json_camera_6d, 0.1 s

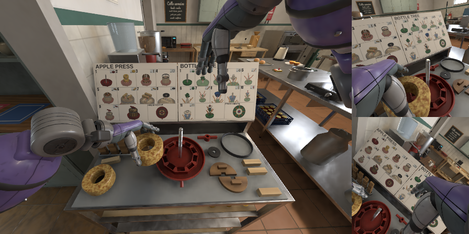R 81 -94 278, 0 79 61, -21 -60 77, 96, tips 15 -12 123, 21 106 124, 4 106 125, -13 107 122. L -89 96 384, 46 72 51, -21 65 -73, 96, tips 2 9 122, 23 -118 118, 2 -107 123, -17 -104 120. Base. Head -12 38. Camera 518, 0 -79 -61
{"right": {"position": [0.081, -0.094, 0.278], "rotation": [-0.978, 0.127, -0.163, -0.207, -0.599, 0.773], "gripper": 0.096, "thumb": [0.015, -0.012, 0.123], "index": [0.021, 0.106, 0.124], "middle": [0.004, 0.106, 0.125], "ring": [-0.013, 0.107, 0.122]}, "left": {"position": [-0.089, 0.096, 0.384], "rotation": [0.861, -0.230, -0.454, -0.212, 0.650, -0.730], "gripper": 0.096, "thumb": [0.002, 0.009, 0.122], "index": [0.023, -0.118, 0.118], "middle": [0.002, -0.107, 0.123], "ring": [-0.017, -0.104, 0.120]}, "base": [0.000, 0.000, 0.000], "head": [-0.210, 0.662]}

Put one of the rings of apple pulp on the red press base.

{"right": {"position": [0.081, -0.094, 0.278], "rotation": [-0.978, 0.126, -0.164, -0.207, -0.599, 0.773], "gripper": 0.096, "thumb": [0.015, -0.012, 0.123], "index": [0.021, 0.106, 0.124], "middle": [0.004, 0.106, 0.125], "ring": [-0.013, 0.107, 0.122]}, "left": {"position": [-0.049, 0.050, 0.374], "rotation": [0.857, -0.220, -0.466, -0.229, 0.647, -0.727], "gripper": 0.091, "thumb": [0.002, -0.013, 0.125], "index": [0.023, -0.120, 0.118], "middle": [0.003, -0.095, 0.124], "ring": [-0.015, -0.091, 0.122]}, "base": [0.000, 0.000, 0.000], "head": [-0.208, 0.663]}
